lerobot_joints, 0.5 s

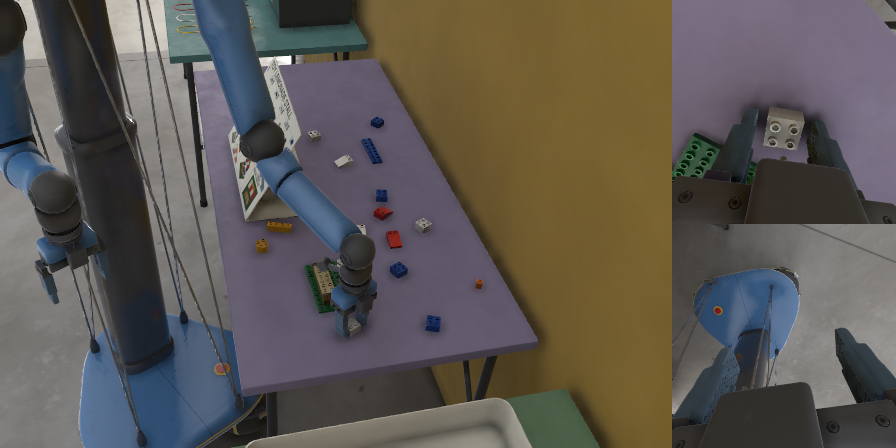R joints 6 -32 143 0 -111 -6, 229 -230 993, 0 0 -100, 0 -100 0, 94. L joints 4 17 57 0 -73 -6, 513 244 779, 0 0 -100, -4 -100 0, 49. Torso joints 802. Base. Camera 1242 -516 1969, -55 53 -65, 66 75 4
{"right_j1.pos": 5.6, "right_j2.pos": -31.9, "right_j3.pos": 142.8, "right_j4.pos": 0.0, "right_j5.pos": -110.9, "right_j6.pos": -5.6, "right_grip.pos": 100, "left_j1.pos": 3.8, "left_j2.pos": 16.5, "left_j3.pos": 57.0, "left_j4.pos": 0.3, "left_j5.pos": -73.3, "left_j6.pos": -6.2, "left_grip.pos": 53, "t1.pos": 801.7, "forward.pos": 0.0, "left.pos": 0.0, "turn_left.pos": 0.0}

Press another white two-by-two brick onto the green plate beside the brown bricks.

{"right_j1.pos": 5.6, "right_j2.pos": -31.9, "right_j3.pos": 142.8, "right_j4.pos": 0.0, "right_j5.pos": -110.9, "right_j6.pos": -5.6, "right_grip.pos": 100, "left_j1.pos": 3.8, "left_j2.pos": 16.5, "left_j3.pos": 57.0, "left_j4.pos": 0.2, "left_j5.pos": -73.3, "left_j6.pos": -6.3, "left_grip.pos": 13, "t1.pos": 801.6, "forward.pos": 0.0, "left.pos": -0.1, "turn_left.pos": 0.0}
